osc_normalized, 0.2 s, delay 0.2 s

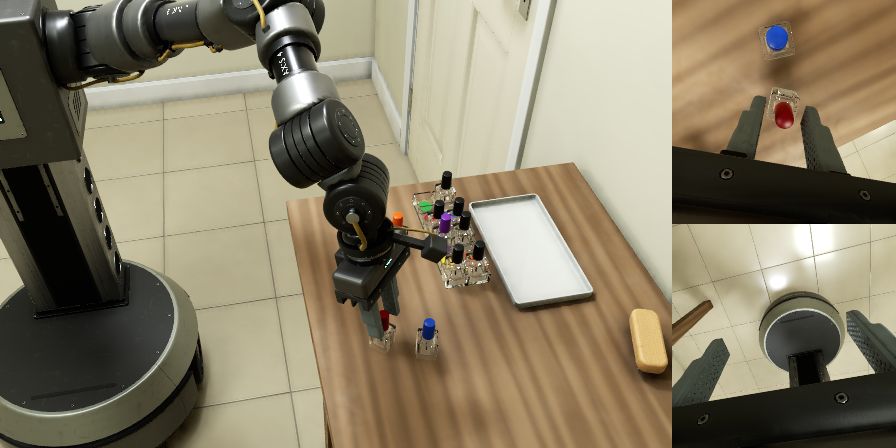R 501 1 185, 0 0 -100, 0 -100 0, 110. L 579 608 57, 13 15 -98, 74 -67 0, 34. Camera 1128 455 789, -70 12 -70, 18 98 -2

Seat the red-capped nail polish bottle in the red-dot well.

[0.000, 0.000, 0.000, 0.000, 0.000, 0.000, -1.00, 0.000, 0.000, 0.000, 0.000, 0.000, 0.000, 0.99]
